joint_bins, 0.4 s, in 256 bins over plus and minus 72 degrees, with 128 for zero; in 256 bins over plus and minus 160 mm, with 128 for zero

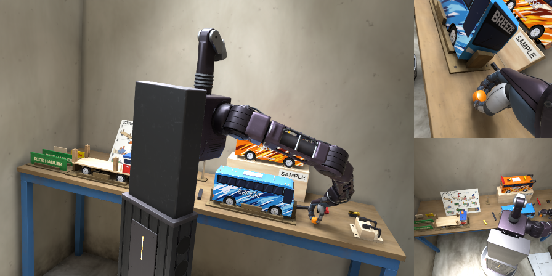R joints 64 59 -98 65 135 -42 -83, 491 -321 813, 0 0 -100, 50 87 0, 19, tips 13 24 104, 20 56 105, 5 55 105, -8 34 49, -18 33 44. Torso joints 711. Base. Camera -744 -702 1358, 75 62 -20, 65 -75 11

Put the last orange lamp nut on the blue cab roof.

151 139 129 151 114 102 133 12 128 128 128 128 128 128 128 128 128 128 128 128 128 128 128 128 128 128 128
